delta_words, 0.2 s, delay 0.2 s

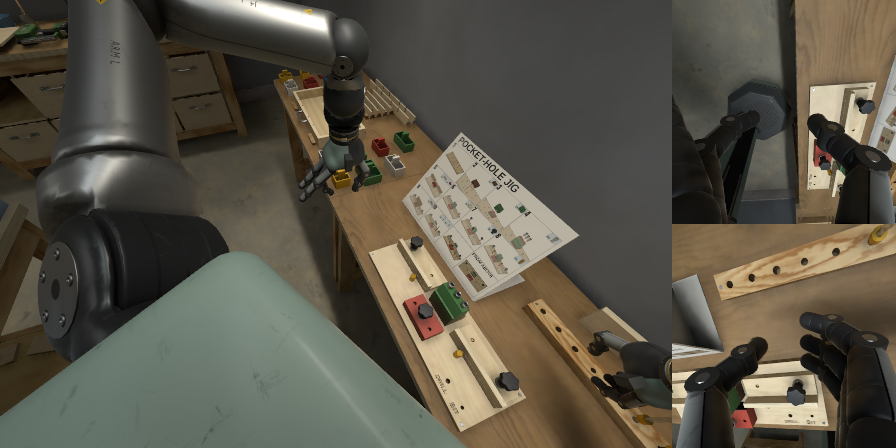R 515 559 84, 19 95 25, 19 22 -96, 30, tips 0 -25 145, 23 23 147, 0 23 147, -23 23 147. L 16 456 460, 1 100 1, 98 -1 20, 44, tips 0 32 145, 23 -100 132, 0 -30 146, -23 -103 129. Base. Head 42 53. Camera 733, 0 79 61, 100 0 0

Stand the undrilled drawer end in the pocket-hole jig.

R away 2 tipaway 0 open 1t500500500i500500500m500500500r500500500 L down 1 away 1 tipaway 0 open 1t500500500i500496497m500500500r500500499 B495473531 E500500
